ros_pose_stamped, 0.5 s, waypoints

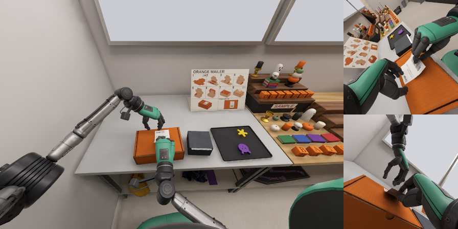R 420 -18 919, 76 -8 -64, 64 -6 77, 0, tips 16 44 123, 17 55 124, 6 45 63, -10 42 56, -22 42 51. L 499 14 934, 0 2 -100, 4 100 2, 35, tips 15 -22 124, 21 -72 125, 4 -72 125, -13 -73 122, -28 -75 109. Base. Head -9 40. Camera 108 -13 1381, 72 -12 -68, -16 -99 1
right_pose: {position: {x: 0.4203, y: -0.0183, z: 0.9195}, orientation: {x: 0.670, y: 0.610, z: 0.281, w: 0.316}}
right_gripper: {position: 0.0000}
right_thumb: {thumb_x: 0.0155, thumb_y: 0.0436, thumb_z: 0.1230}
right_index: {index_x: 0.0167, index_y: 0.0545, index_z: 0.1245}
right_middle: {middle_x: 0.0064, middle_y: 0.0449, middle_z: 0.0630}
right_ring: {ring_x: -0.0103, ring_y: 0.0420, ring_z: 0.0559}
right_little: {little_x: -0.0221, little_y: 0.0419, little_z: 0.0507}
left_pose: {position: {x: 0.4986, y: 0.0142, z: 0.9341}, orientation: {x: -0.019, y: -1.000, z: -0.012, w: 0.001}}
left_gripper: {position: 0.0355}
left_thumb: {thumb_x: 0.0154, thumb_y: -0.0218, thumb_z: 0.1244}
left_index: {index_x: 0.0212, index_y: -0.0724, index_z: 0.1254}
left_middle: {middle_x: 0.0041, middle_y: -0.0721, middle_z: 0.1250}
left_ring: {ring_x: -0.0125, ring_y: -0.0728, ring_z: 0.1218}
left_little: {little_x: -0.0278, little_y: -0.0750, little_z: 0.1090}
base: {forward: 0.0000, left: 0.0000, turn_left: 0.000}
head: {pan: -0.157, tilt: 0.694}

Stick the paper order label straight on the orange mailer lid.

right_pose: {position: {x: 0.4205, y: -0.0186, z: 0.9195}, orientation: {x: 0.670, y: 0.610, z: 0.282, w: 0.316}}
right_thumb: {thumb_x: 0.0175, thumb_y: 0.0506, thumb_z: 0.1210}
right_index: {index_x: 0.0180, index_y: 0.0460, index_z: 0.1212}
right_middle: {middle_x: 0.0064, middle_y: 0.0449, middle_z: 0.0628}
right_ring: {ring_x: -0.0103, ring_y: 0.0430, ring_z: 0.0559}
right_little: {little_x: -0.0217, little_y: 0.0419, little_z: 0.0505}
left_pose: {position: {x: 0.4918, y: -0.0258, z: 0.9001}, orientation: {x: -0.020, y: -1.000, z: -0.007, w: -0.002}}
left_gripper: {position: 0.0358}
left_thumb: {thumb_x: 0.0155, thumb_y: -0.0214, thumb_z: 0.1244}
left_index: {index_x: 0.0212, index_y: -0.0726, index_z: 0.1254}
left_middle: {middle_x: 0.0041, middle_y: -0.0729, middle_z: 0.1250}
left_ring: {ring_x: -0.0126, ring_y: -0.0728, ring_z: 0.1218}
left_little: {little_x: -0.0277, little_y: -0.0753, little_z: 0.1087}
base: {forward: 0.0001, left: 0.0000, turn_left: 0.000}
